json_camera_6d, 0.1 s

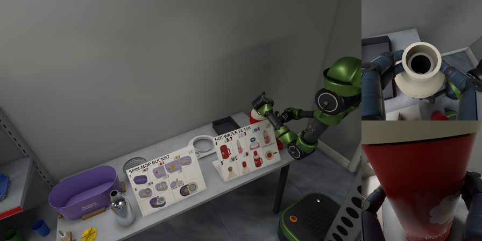R 596 17 1668, -96 11 25, 13 -61 78, 108, tips 0 -61 146, 12 64 147, -12 64 147. L 567 -101 1576, 6 7 100, 99 -12 -5, 50, tips 0 33 144, 12 -33 147, -12 -33 146. Base. Camera 1205, -14 -79 -60
{"right": {"position": [0.596, 0.017, 1.668], "rotation": [-0.237, -0.784, -0.574, 0.134, -0.612, 0.780], "gripper": 0.108, "thumb": [0.000, -0.061, 0.146], "index": [0.012, 0.064, 0.147], "middle": [-0.012, 0.064, 0.147]}, "left": {"position": [0.567, -0.101, 1.576], "rotation": [-0.116, -0.991, 0.073, 0.991, -0.120, -0.054], "gripper": 0.050, "thumb": [0.000, 0.033, 0.144], "index": [0.012, -0.033, 0.147], "middle": [-0.012, -0.033, 0.146]}, "base": [0.000, 0.000, 0.000]}

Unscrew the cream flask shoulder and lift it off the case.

{"right": {"position": [0.597, 0.017, 1.667], "rotation": [-0.234, -0.785, -0.574, 0.218, -0.617, 0.756], "gripper": 0.093, "thumb": [0.000, -0.021, 0.145], "index": [0.012, 0.032, 0.148], "middle": [-0.012, 0.031, 0.148]}, "left": {"position": [0.569, -0.102, 1.576], "rotation": [-0.374, -0.927, 0.038, 0.896, -0.350, 0.274], "gripper": 0.035, "thumb": [0.000, -0.001, 0.131], "index": [0.012, -0.004, 0.138], "middle": [-0.012, -0.005, 0.138]}, "base": [0.000, 0.000, 0.000]}
